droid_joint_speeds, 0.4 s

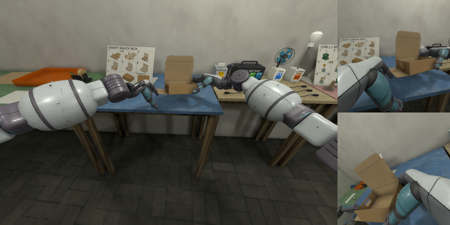R joints 102 41 -58 67 122 -45 19, 970 -165 906, -11 92 -38, 99 10 -5, 118, tips 21 -8 153, 29 136 150, 5 124 155. L joints 113 45 -80 103 45 -42 80, 884 38 879, 21 -54 -81, -97 0 -25, 49, tips 22 -11 153, 21 -106 155, 8 -54 93. Torso joints 273. Base. Head -2 36. Camera 268 -4 1237, 81 -3 -59, -4 -100 0

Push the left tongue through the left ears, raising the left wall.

[0.00, 0.00, 0.00, -0.01, 0.00, 0.00, -0.01, 0.13, 0.000, 0.000, 0.000, 0.000, 0.000, 0.000, 0.000, 0.000, 0.000, -0.24, -0.05, 0.27, -0.04, -0.26, 0.22, 0.39, 0.67, 0.000, -0.013, 0.000, 0.001, 0.018, 0.000, 0.000, 0.001, -0.005, 0.000, 0.000, 0.000, 0.000, 0.00, 0.00]
